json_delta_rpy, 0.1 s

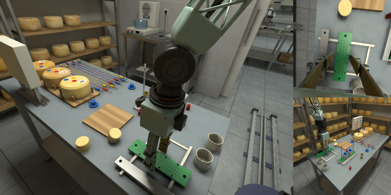R 655 427 44, 0 0 -100, 0 -100 0, 76. Base. Camera 529 717 496, 45 -70 -56, -82 -57 6

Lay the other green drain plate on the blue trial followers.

{}
